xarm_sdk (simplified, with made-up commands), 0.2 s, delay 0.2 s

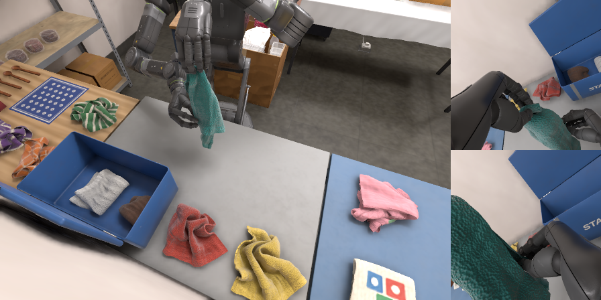R 605 88 996, 43 88 -21, 90 -44 0, 0, tips 14 39 125, 25 49 125, 5 51 126, -13 48 121, -28 49 110. L 584 93 1182, 17 1 -99, -98 -7 -17, 3, tips 13 -41 122, 21 -58 125, 4 -59 125, -12 -53 122, -28 -54 109. Base. Camera 1020 290 1514, -53 -13 -84, -23 97 0
right.set_servo_cartesian([605.5, 88.0, 995.9, -179.1, -77.7, 63.2])
right.set_gripper_position(0)
right.move_thumb(14.2, 39.2, 125.4)
right.move_index(24.7, 49.4, 125.5)
right.move_middle(4.7, 51.4, 125.8)
right.move_ring(-12.9, 47.6, 121.2)
right.move_little(-28.0, 49.3, 109.6)
left.set_servo_cartesian([583.9, 92.6, 1181.8, -170.3, -0.1, -85.7])
left.set_gripper_position(23)
left.move_thumb(12.6, -40.8, 122.4)
left.move_index(20.8, -57.7, 125.3)
left.move_middle(4.5, -59.1, 125.1)
left.move_ring(-12.5, -53.2, 122.1)
left.move_little(-27.9, -54.2, 109.4)
base.move(0.0, 0.0, 0.0)

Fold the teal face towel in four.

right.set_servo_cartesian([604.9, 84.0, 999.7, -181.9, -75.2, 66.7])
right.move_thumb(17.1, 65.0, 114.8)
right.move_index(19.6, 35.8, 120.1)
right.move_middle(4.5, 44.9, 122.8)
right.move_ring(-12.9, 47.4, 121.1)
left.set_servo_cartesian([583.4, 98.6, 1180.0, -170.4, -0.1, -87.3])
left.set_gripper_position(0)
left.move_thumb(17.3, -55.3, 116.7)
left.move_index(20.5, -47.8, 121.7)
left.move_middle(4.6, -53.3, 122.6)
left.move_ring(-12.5, -53.0, 122.1)
left.move_little(-27.8, -54.1, 109.4)
base.move(0.1, 0.0, 0.0)
